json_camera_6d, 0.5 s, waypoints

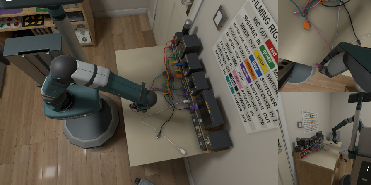R -40 84 933, -76 9 65, 61 45 65, 0, tips 16 36 124, 16 56 125, 7 45 63. Base. Camera 996, 4 -38 -92
{"arm": {"position": [-0.040, 0.084, 0.933], "rotation": [0.234, -0.887, 0.398, 0.610, 0.452, 0.650], "gripper": 0.000, "thumb": [0.016, 0.036, 0.124], "index": [0.016, 0.056, 0.125], "middle": [0.007, 0.045, 0.063]}, "base": [0.000, 0.000, 0.000]}

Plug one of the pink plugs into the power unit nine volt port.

{"arm": {"position": [0.048, 0.164, 0.900], "rotation": [0.848, -0.503, 0.166, 0.458, 0.853, 0.249], "gripper": 0.000, "thumb": [0.018, 0.059, 0.115], "index": [0.021, 0.032, 0.114], "middle": [0.007, 0.044, 0.063]}, "base": [0.000, 0.000, 0.000]}
